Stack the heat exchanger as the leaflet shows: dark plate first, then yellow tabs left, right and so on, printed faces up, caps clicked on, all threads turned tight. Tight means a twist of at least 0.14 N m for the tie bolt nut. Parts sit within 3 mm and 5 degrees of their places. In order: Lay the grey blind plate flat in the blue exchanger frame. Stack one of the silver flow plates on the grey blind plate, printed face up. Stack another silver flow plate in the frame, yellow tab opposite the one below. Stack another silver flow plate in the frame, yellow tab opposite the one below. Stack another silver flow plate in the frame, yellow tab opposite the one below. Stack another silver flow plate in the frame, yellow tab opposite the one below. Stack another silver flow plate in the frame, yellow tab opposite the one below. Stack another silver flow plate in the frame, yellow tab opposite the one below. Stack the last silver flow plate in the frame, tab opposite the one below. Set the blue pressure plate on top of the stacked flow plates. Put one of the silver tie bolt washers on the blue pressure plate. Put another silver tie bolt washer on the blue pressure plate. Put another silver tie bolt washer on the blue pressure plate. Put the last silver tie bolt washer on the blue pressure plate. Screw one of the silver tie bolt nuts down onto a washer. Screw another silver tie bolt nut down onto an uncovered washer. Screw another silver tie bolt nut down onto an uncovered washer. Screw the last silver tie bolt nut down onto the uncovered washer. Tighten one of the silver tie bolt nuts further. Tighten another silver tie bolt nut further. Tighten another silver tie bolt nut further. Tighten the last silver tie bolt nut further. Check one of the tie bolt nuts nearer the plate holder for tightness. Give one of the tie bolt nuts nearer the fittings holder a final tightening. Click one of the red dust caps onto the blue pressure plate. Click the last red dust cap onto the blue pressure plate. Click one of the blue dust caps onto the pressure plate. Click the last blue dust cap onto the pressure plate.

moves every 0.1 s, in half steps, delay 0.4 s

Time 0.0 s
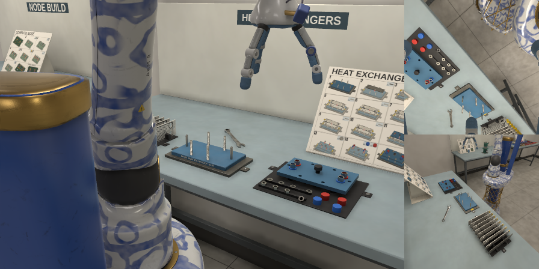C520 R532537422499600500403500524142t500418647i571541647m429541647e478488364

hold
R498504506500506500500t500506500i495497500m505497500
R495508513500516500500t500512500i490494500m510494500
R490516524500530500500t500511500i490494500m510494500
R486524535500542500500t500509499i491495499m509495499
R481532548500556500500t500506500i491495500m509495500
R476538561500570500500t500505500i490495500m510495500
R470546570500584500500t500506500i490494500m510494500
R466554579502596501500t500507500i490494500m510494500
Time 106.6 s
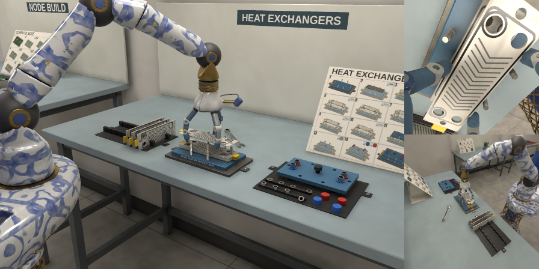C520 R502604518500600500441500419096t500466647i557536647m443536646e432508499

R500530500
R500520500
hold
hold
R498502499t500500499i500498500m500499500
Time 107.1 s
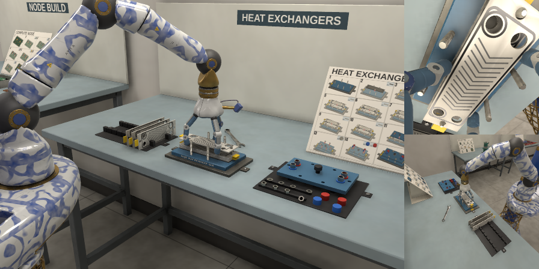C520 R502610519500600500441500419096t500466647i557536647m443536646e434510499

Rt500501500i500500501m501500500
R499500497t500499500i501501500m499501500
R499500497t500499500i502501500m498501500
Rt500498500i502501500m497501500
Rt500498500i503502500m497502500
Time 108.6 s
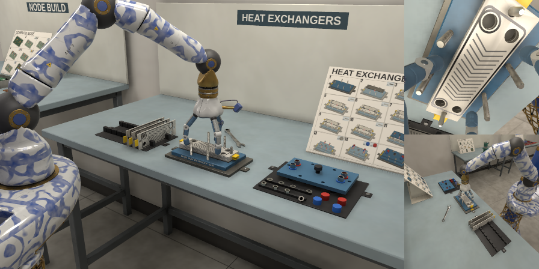C520 R502607518500600500441500419104t500455647i558534647m442533647e433510499

R449490542500456500500t500505500i490494500m511494500
R431490554500444500500t500505500i490494500m511494500
R418494564499434502500t500508500i490494500m510494500
R408498573499424502500t500512500i490494500m510494500
R402500579500420500500t500512500i489494500m510494500
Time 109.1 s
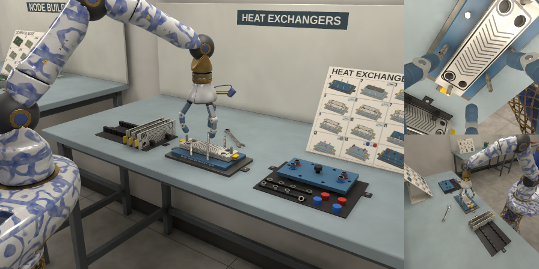C520 R496599523500600501456501410084t500451647i545526647m457525646e427505497

R398500582500418500500t500513500i489494500m510494500e469484503
R399500581500418500500t500513500i489494500m510494500
R408500573499424502500t500513500i489493500m511494500
R418500566501432503500t500512500i489494500m509495500
R431502554501444503500t500506498i492495497m507496497
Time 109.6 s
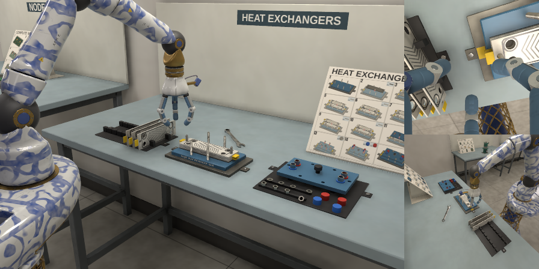C520 R473598542501600500521500402051t500465647i530517647m472516647e417499498

R446504543502456501500t500502500i498499500m502499500
R466518527500472500500t500503499i496498499m503498499
R483532515500486500500t500510496i489494495m510494495
R496526505t500501500i499500500m499500500
Rt500504499i495497498m505497498
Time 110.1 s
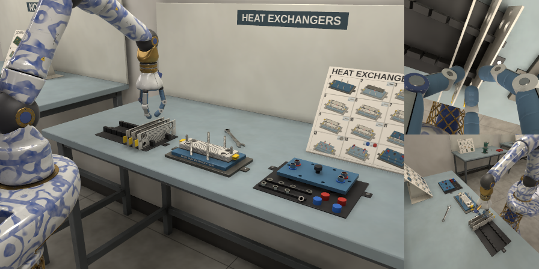C520 R451598559500600500575500433019t500482646i515509646m486508645e411498501

Rt500496502i505503503m495503503
hold
R500502500i504502502
R498512499t500499501
R498524499
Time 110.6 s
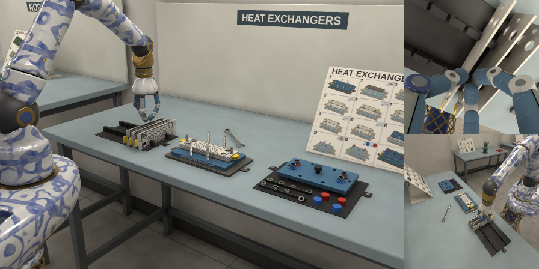C520 R448603562500600500581500441008t500487645i510506644m490506644e411499504

R501528498
R501528498
R500518500
hold
hold
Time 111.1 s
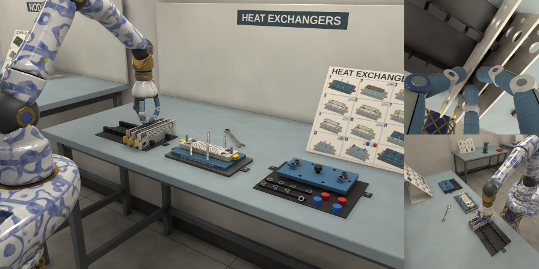C520 R448606562500600500581500441016t500484647i513508646m486508646e411500505

hold
Rt500505500i496498500m504498500
hold
Rt500505500i496497500
Rt500505500i496497500m504498500
Rt500501500i495497500
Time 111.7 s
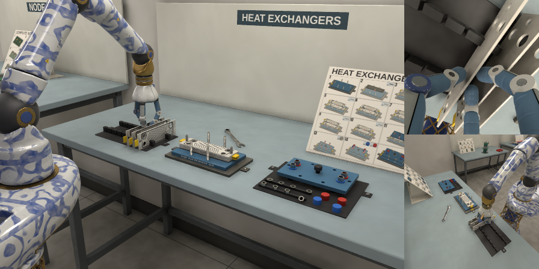C520 R448610562500600500581500441015t500484647i513508647m486508646e412501507

Rt500500499i500500499m504497500
Rm505497500
Rm505497500
Rt500505498i495497498m504497497
Rt500514493i485491491m513491489
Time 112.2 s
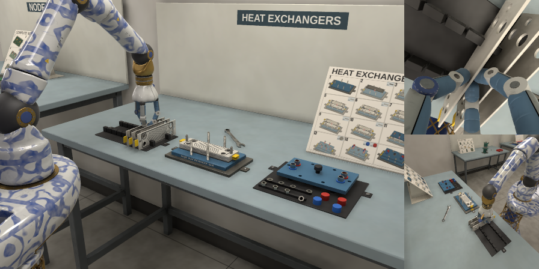C520 R448609562500600500581500441006t500489648i509506648m491506647e412501506

Rt500521488i476486483m522486481
Rt500522486i475485480m524484479
R501494498
R501482498t500521487m524485479
R500468500
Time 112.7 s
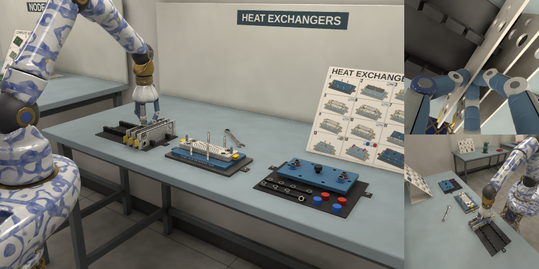C520 R448610562500600500581500441000t500490646i506504645m495504646e412501506

R500456500
R497460503497500497500
R491480507493500491500
R481500514487500484500
R474508518481500477500
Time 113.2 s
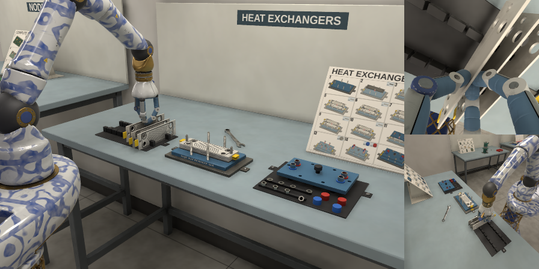C520 R448606562500600500581500441000t500491646i505504645m495504646e411500505

R470510521479500472500
R470510522479500470500
R470510521479500470500e465524544
R470508521479500470500
R470508521479500472500
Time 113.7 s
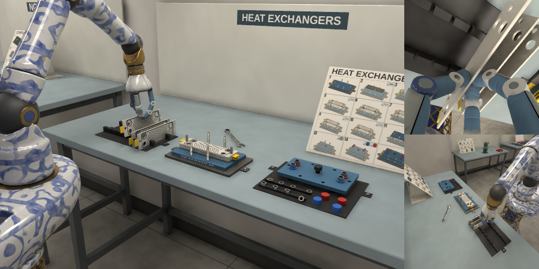C520 R444602565514598489579483442000t500491646i505504645m495504645e405500508

R471508519481500473500
R480510513485500479500
R486514507491498486500
R494514504
R497508501499500497500
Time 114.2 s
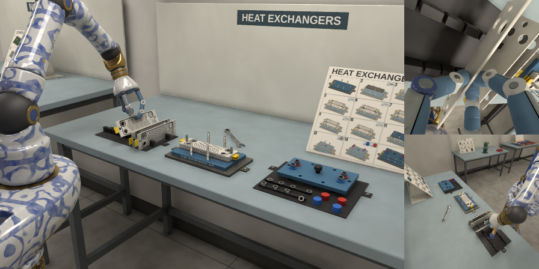C520 R437604570538588471571452448000t500491646i505504645m495504645e395506521

hold
hold
Rt500517490i480488485m520488484
Rt500507497i492495495m508495495
Rt500499500i501500500m499500500
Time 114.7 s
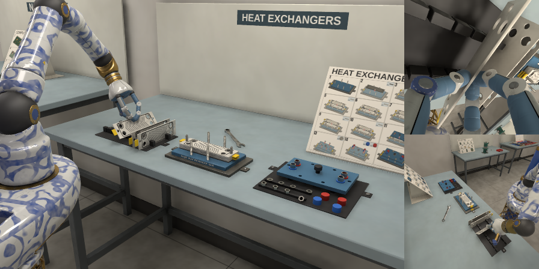C520 R435606572546582466566443451000t500491646i505504645m495504645e390512527

Rt500499500m499500500
Rt500499500i501501500m499501500
Rt500499499i502501499m499501499
Rt500496499i504502500m495503500
Rt500492499i507503501m492504500
Rt500493500i507503501
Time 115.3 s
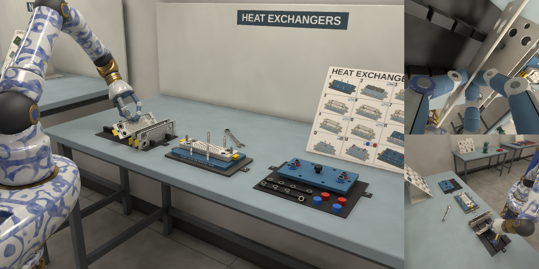C520 R435607572546582466566443451003t500488647i507505645m493505646e390512527

Rt500496500i505502501m495502500
R500502500m497501501
R497510503i502501501
R491520507
R486524509
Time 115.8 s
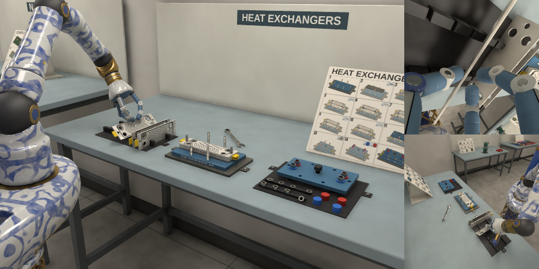C520 R435607572546582466566443451019t500480646i514508646m486509646e390512527

R486524509
R486522509
R485520511
R489514506
Rt500501501
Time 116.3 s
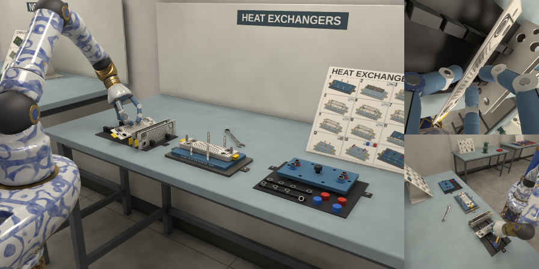C520 R433611573546582466566443451023t500479646i516509647m484510647e390514529

hold
Rt500501500
R502500501499500502500t500499500i502501500m498501500
R505498498505500509500t500493500i507504500m493504500
R509496493511500515500t500487500i512507500m488506500
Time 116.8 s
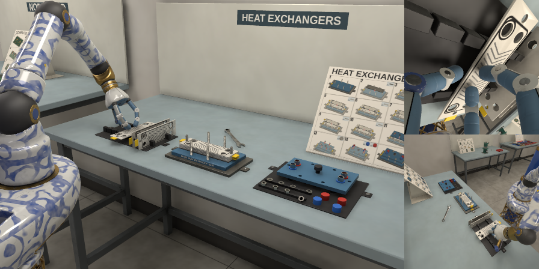C520 R430614575546582466566443451022t500480647i516509647m484510647e388517532

R513492490518500524500t500484500i515508500m485508500
R515494489522500530500t500483500i516509500m484509500
R520492487523500533500t500482500i516509500m484510500
R520492488523500533500t500482500i516510500m484510500
R518494488524502531500t500482500i517510500m484510500
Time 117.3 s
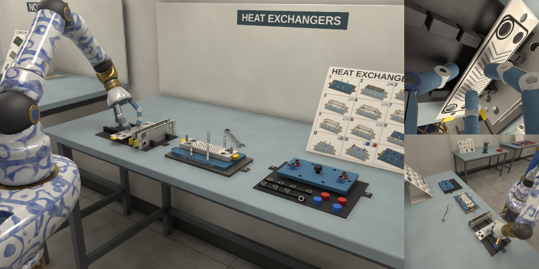C520 R431614574542586469569448449035t500474647i522513647m478513647e391514529

R519494486524502531500t500483500i516509500m484509500
R518496488521500530500
R516500491518500526500m494503499
R509514493510500517500
R503524497
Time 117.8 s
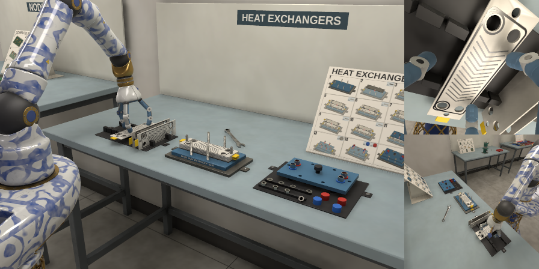C520 R435613572515598489579481442091t500446647i546527647m454527647e403505517

R500522500
hold
hold
hold
Rt500505500
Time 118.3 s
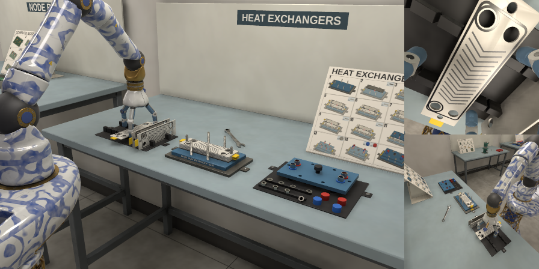C520 R437616570497600502581504441114t500435647i556532647m444533646e412504511

Rt500509501
Rt500509501
Rt500509500
Rt500509500
Rt500509500
Rt500509500
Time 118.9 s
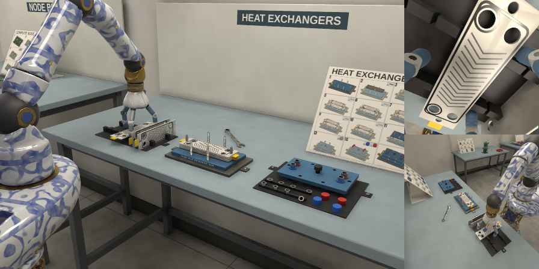C520 R437617570497600502580503441110t500441648i556532647m444533646e413505511

Rt500509499
Rt500509499
Rt500508499
Rt500508499
Rt500508498
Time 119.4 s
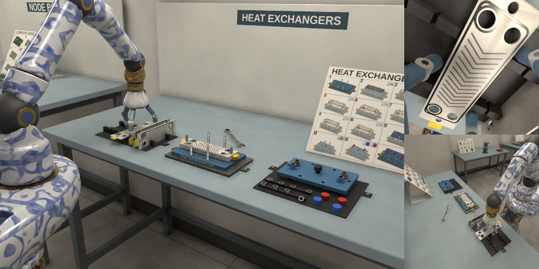C520 R437617570497600502580503441101t500455648i556532647m444533646e413505511

R500496500t500508498
R500478500t500508498
R500456500t500508499
R500436500e490476472
R503426499t500508499e491476468
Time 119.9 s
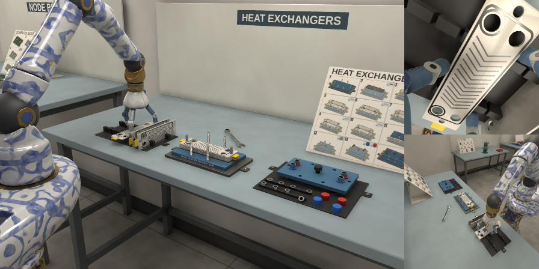C520 R437617570497600502580503441096t500463646i557534647m444534646e413505511

R513446490500490500500
R525474480500480500500
R546484466501468498500
R562484453501456498500
R578484438501442498500
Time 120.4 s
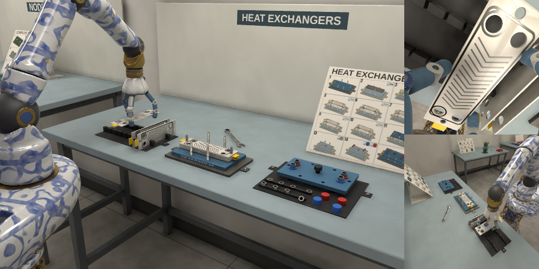C520 R438603570497600502581503441096t500466647i557536647m443536646e411500506

R593486429501432498500
R599492423501426498500
R602496422500422496500
R603498420500422496500
R603500420500422496500
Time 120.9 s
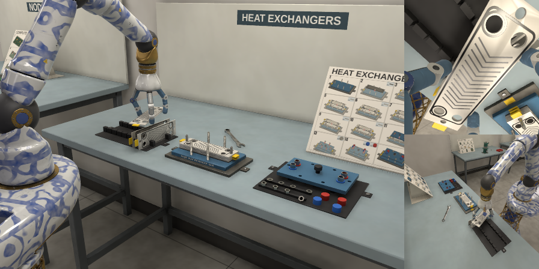C520 R453598557498600502598503478096t500466647i557536647m443536646e415498498

R597500424499426497500
R590500430499432497500
R574500443499444497500e541520467
R560502453499454497500
R547512463499470497500
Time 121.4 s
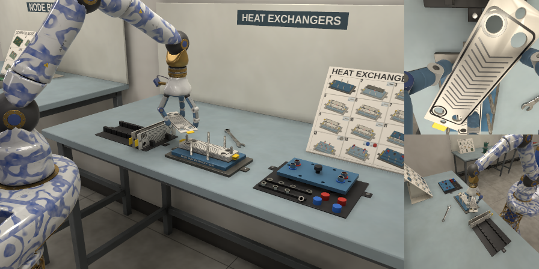C520 R480598536499600501588501547096t500466647i557536647m443536646e426500488

R538522470501482498500
R531528476
R525528480
R515518489
R503506497
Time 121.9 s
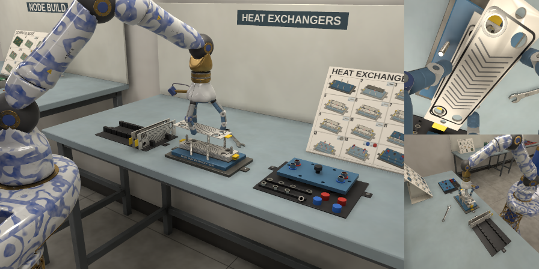C520 R497599523500600500562500579096t500466647i557536647m443536646e436505480

hold
hold
R498508499
R496516499
R498518499
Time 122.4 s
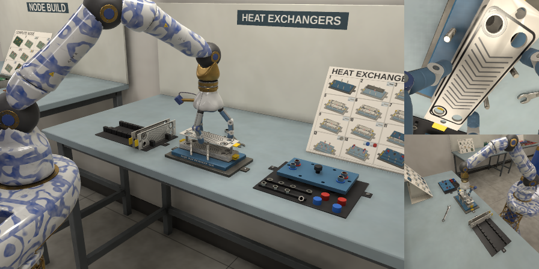C520 R502604519500600500559500580096t500466647i557536647m443536646e440508479

R501516498
R501522498
R498528499
R498518499
R500506500
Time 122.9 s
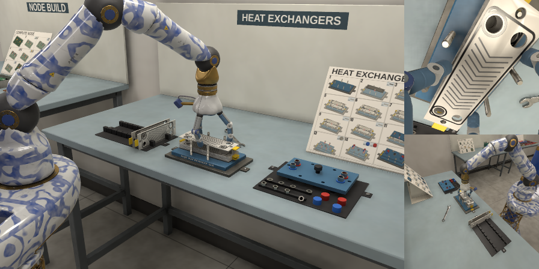C520 R502607519500600500559500580096t500466647i557536647m443536646e441509479

R500500500
hold
Rt500499500i500497500m500497500
Rt500499500i500499500m500499500
R502500501i501500500m499500500
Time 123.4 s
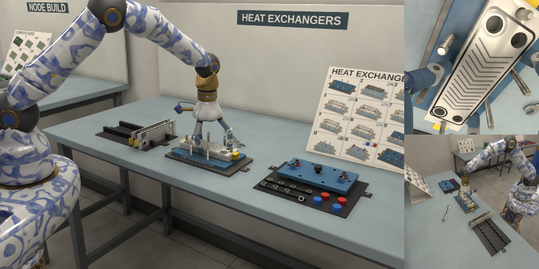C520 R502612519500600500559500580096t500466647i557536647m443537646e442511480

R501500503i501501500m499501500
R501500503t500499500i502501500m498501500
Rt500498500i503502500m497502500
Rt500493500i506502500m495502500
Rt500482499i510504500m490503500
Rt500474500i510503500m489503501
R500496500t500492501i499497500m500497501
